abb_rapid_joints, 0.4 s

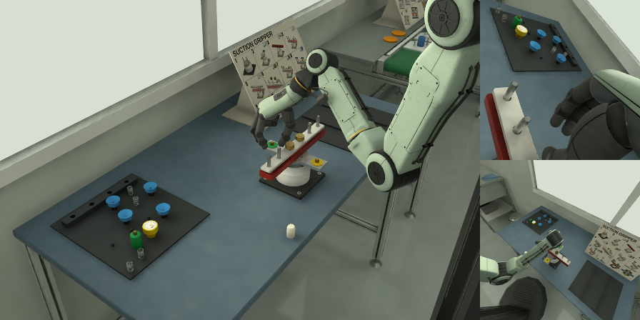R joints 51 8 113 34 -102 -52, 452 -261 149, 0 0 -100, 97 26 0, 29, tips 22 35 148, 31 84 150, 8 83 150, -13 48 79. Torso joints 737. Base. Camera 291 921 916, 18 -80 -57, -98 -21 -1
MoveAbsJ [50.5,7.9,113.5,34.1,-101.8,-52.4], vmax, fine, tool0;
g_MoveTo 29.0;
Set_thumb [22.3,35.4,147.6];
Set_index [30.6,83.8,150.0];
Set_middle [8.0,83.3,149.8];
Set_ring [-13.3,48.2,79.4];
Set_torso [736.9];
Set_base [0.0,0.0,0.0];

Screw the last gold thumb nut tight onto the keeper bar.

MoveAbsJ [54.8,5.5,116.4,35.8,-104.2,-55.3], vmax, fine, tool0;
g_MoveTo 37.7;
Set_thumb [17.1,26.4,149.1];
Set_index [30.6,83.0,149.9];
Set_ring [-13.3,49.0,79.1];
